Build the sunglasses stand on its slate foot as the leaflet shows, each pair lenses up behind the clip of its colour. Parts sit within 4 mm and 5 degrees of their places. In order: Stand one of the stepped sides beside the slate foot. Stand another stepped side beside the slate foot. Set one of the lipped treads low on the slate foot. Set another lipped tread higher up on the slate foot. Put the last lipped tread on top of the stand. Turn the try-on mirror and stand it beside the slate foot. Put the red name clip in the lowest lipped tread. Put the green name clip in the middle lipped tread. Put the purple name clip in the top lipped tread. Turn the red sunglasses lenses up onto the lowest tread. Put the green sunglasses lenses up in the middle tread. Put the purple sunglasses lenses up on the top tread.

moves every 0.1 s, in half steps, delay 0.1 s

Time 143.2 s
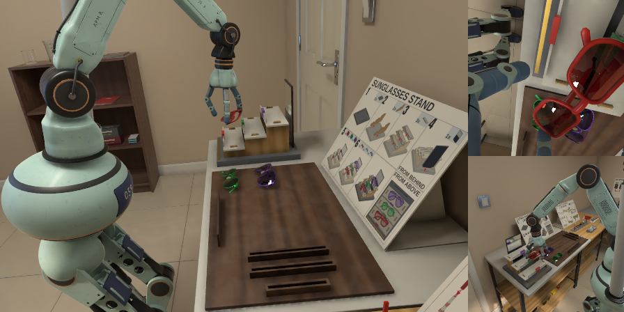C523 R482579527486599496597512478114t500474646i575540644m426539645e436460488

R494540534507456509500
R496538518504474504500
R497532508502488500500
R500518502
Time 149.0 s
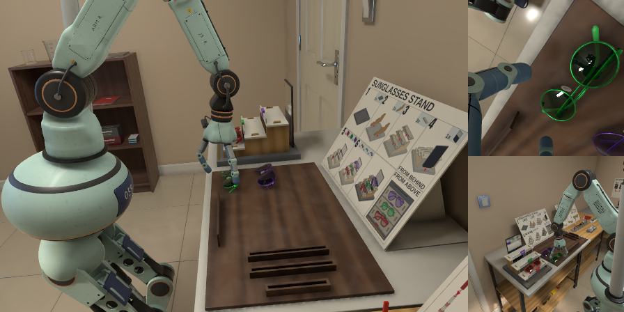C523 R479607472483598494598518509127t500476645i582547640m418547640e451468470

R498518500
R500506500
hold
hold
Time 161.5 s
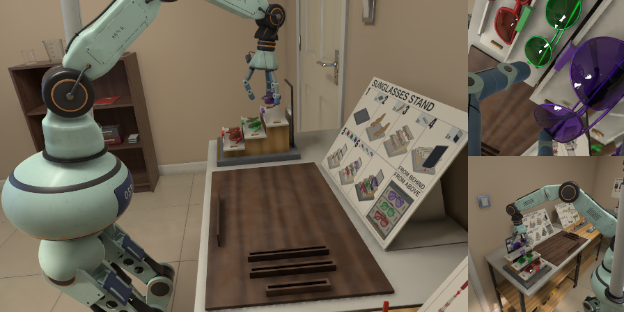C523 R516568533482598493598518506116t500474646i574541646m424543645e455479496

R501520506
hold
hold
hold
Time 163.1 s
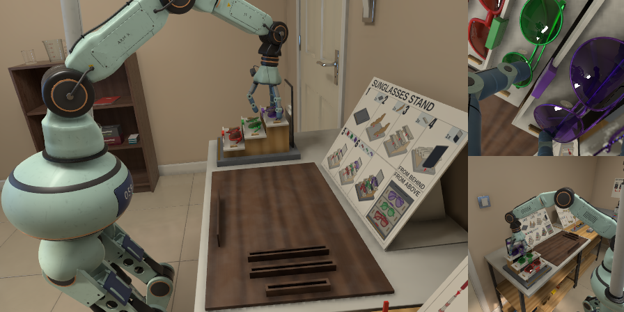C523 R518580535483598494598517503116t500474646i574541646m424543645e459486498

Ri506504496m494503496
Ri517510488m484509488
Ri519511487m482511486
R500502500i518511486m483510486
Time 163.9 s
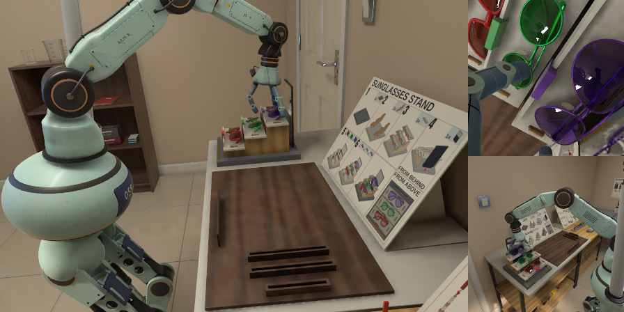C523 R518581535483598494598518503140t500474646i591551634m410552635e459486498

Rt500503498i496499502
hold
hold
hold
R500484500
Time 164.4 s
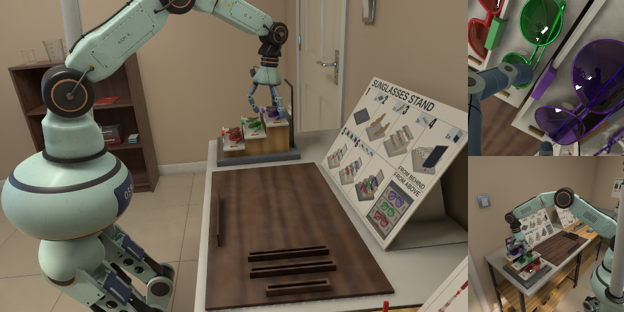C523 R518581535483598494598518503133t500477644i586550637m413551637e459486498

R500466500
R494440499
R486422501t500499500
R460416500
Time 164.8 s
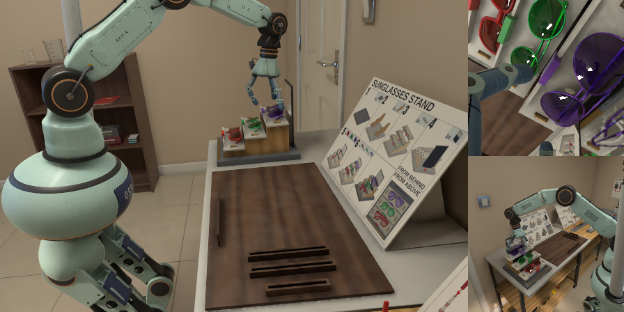C523 R516569535483598494598517503133t500477644i587550636m413551637e456480497

R432424497
R416432495
R418442495
R438460498
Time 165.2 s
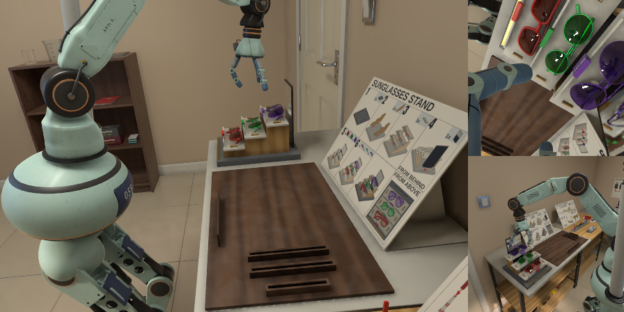C523 R502555534484598494599517503134t500476644i587550636m413551637e446469493

R462476498
R482490500
hold
hold
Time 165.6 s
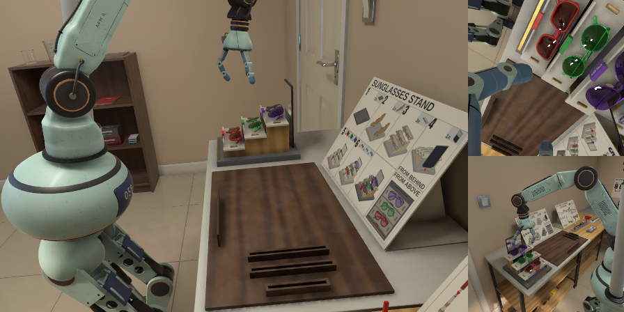C523 R495551534483598494598517503134t500476644i587550636m413551637e438462490

hold
hold
hold
hold
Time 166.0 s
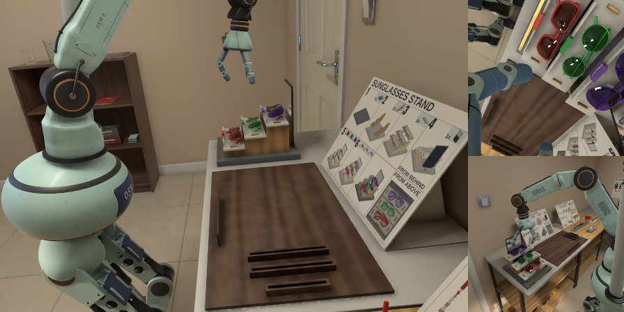C523 R495551534483598494598517503134t500476644i587550636m413551637e438462490

hold
hold
hold
hold
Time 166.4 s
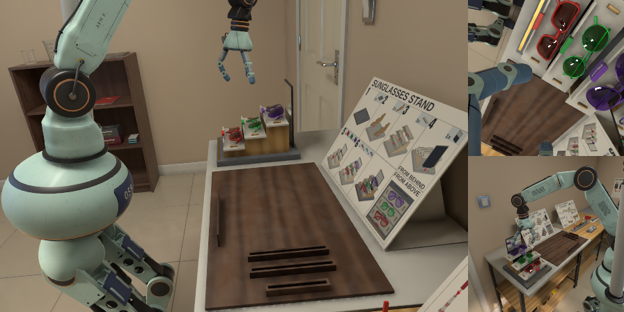C523 R495551534483598494598518503134t500476644i587550636m413551637e438462490

done
